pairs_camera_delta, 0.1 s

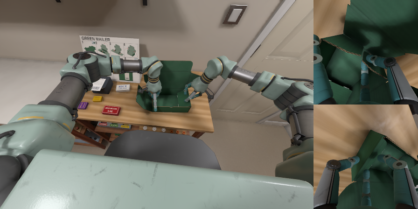R 204 -51 666, -32 52 79, -95 -19 -26, 45, tips 0 -26 146, 31 23 149, -22 15 147. L -17 -48 700, 0 59 81, -91 -33 24, 66, tips 0 10 145, 94 -53 131, -2 -5 141. Base. Head 6 56. Camera 1457, 0 -55 -84

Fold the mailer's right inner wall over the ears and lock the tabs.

R: position x=+3 y=+2 z=+3 rotation rx=+0.0 ry=-10.0 rz=+6.6 grip=-9 thumb thumb_x=+0 thumb_y=+0 thumb_z=+0 index index_x=-8 index_y=-9 index_z=-2 middle middle_x=-1 middle_y=-3 middle_z=+0 | L: position x=+0 y=+1 z=+4 rotation rx=+0.8 ry=-0.4 rz=-0.1 grip=-15 thumb thumb_x=+0 thumb_y=-7 thumb_z=-4 index index_x=-8 index_y=+2 index_z=+5 middle middle_x=+6 middle_y=+7 middle_z=-5 | base forward=+0 left=+0 turn_left=+0.0
